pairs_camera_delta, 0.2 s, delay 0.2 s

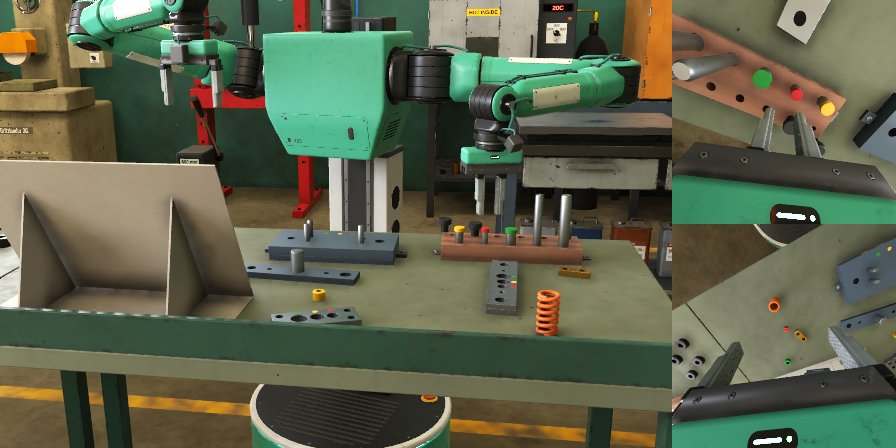R -296 -256 1560, 2 96 27, 91 10 -41, 110. L 305 -32 1499, 1 97 26, -100 4 -8, 26. Base. Camera 474, -2 -96 -27

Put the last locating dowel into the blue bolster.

R: position x=+0 y=+0 z=+0 rotation rx=-0.1 ry=+0.0 rz=+0.0 | L: position x=+101 y=-4 z=-1 rotation rx=+0.0 ry=+0.0 rz=-0.3 | base forward=+0 left=+0 turn_left=+0.0
